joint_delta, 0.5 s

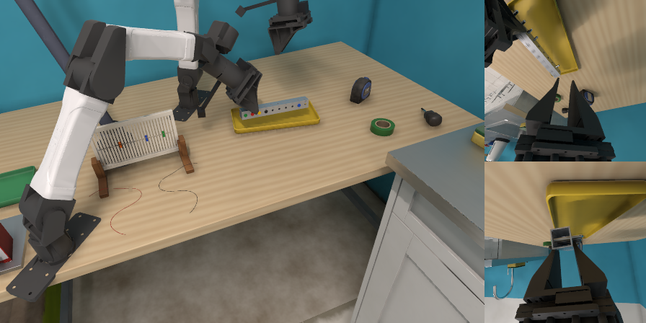R joints 71 43 67 29 117 21, 308 218 866, 62 40 -67, -60 79 -9, 26. L joints -11 6 82 83 84 -16, 346 348 988, 18 -8 -98, 11 99 -6, 22. Camera 580 -552 1351, -29 72 -63, 94 33 -6

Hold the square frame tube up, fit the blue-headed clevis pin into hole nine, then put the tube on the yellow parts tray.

R526570392560556630490 L430456527496499500503
